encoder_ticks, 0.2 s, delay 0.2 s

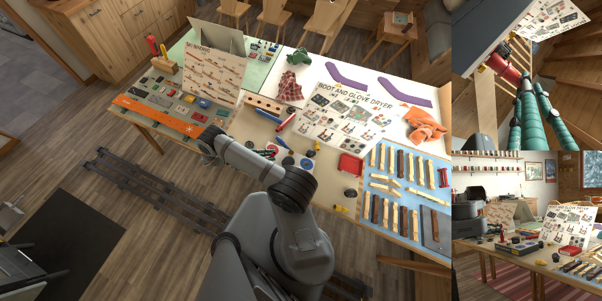R joints -45 -44 90 89 -80 117 -39, 366 205 146, 63 -77 8, 78 63 0, 29. Torso joints 814. Base. Camera -10 205 826, 35 25 -90, 58 -81 0
1539,1550,3076,3063,1143,3375,1600,29,814,0,0,2048

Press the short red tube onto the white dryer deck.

1537,1549,3081,3054,1149,3367,1603,14,814,0,0,2048
